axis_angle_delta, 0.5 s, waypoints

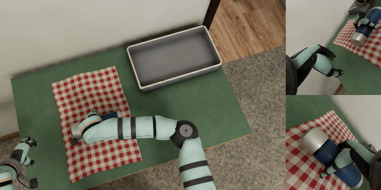R 575 20 28, -21 -1 -98, 98 0 -21, 81, tips 12 -8 104, 18 86 105, 3 87 106. L 516 236 135, 5 -2 -100, -97 23 -5, 45, tips 13 -11 105, 18 -68 106, 4 -68 105. Camera 304 -101 1041, 32 -8 -94, -28 -96 -1

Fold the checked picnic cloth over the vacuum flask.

right position: 0.6 -0.1 3.6; gripper: 8.0; thumb: 0.0 0.1 0.1; index: 0.0 -0.1 0.0; middle: 0.0 0.0 0.0
left position: -0.9 -2.0 -0.7; rotation: -0.12 0.09 0.99 0.3; gripper: 4.5; thumb: 0.0 0.0 0.0; index: 0.0 0.0 0.0; middle: 0.0 0.0 0.0
